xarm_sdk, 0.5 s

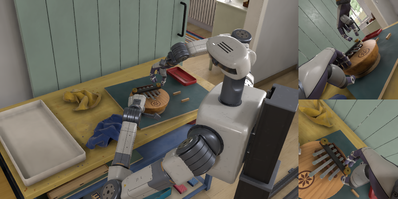R 479 -293 944, 0 0 -100, 98 -21 0, 35, tips 14 22 125, 23 72 125, 6 72 125, -10 40 66, -21 39 60. L 476 -130 878, 24 -54 -81, -32 74 -59, 30, tips 15 -24 124, 21 -69 125, 4 -69 125, -12 -70 122, -27 -72 109. Base. Camera -140 915 1748, 40 -73 -56, -86 -51 4
right.set_servo_cartesian([479.2, -293.0, 943.9, -179.9, 0.0, 78.0])
right.set_gripper_position(310)
right.move_thumb(14.5, 21.9, 124.9)
right.move_index(23.3, 72.0, 125.5)
right.move_middle(6.1, 72.0, 125.2)
right.move_ring(-10.2, 40.2, 66.1)
right.move_little(-21.0, 39.2, 59.8)
left.set_servo_cartesian([476.0, -129.6, 877.8, -143.8, 0.4, -156.6])
left.set_gripper_position(265)
left.move_thumb(15.0, -24.1, 124.3)
left.move_index(21.0, -69.0, 124.9)
left.move_middle(3.8, -69.0, 125.3)
left.move_ring(-12.4, -69.9, 121.6)
left.move_little(-27.4, -71.9, 109.3)
base.move(0.0, 0.0, 0.0)

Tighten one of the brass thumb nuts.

right.set_servo_cartesian([486.8, -311.7, 939.4, -180.2, -0.2, 107.2])
right.set_gripper_position(311)
right.move_thumb(14.6, 21.8, 124.9)
right.move_index(23.2, 72.0, 125.5)
right.move_middle(6.0, 72.1, 125.2)
right.move_little(-20.7, 39.2, 59.9)
left.set_servo_cartesian([476.7, -129.3, 869.8, -145.0, 0.0, -156.5])
left.set_gripper_position(232)
left.move_thumb(15.1, -23.9, 124.3)
left.move_index(21.0, -69.0, 125.4)
left.move_middle(4.6, -60.7, 123.4)
left.move_ring(-12.5, -70.3, 121.7)
left.move_little(-27.3, -71.8, 109.3)
base.move(-0.1, -0.1, 0.0)
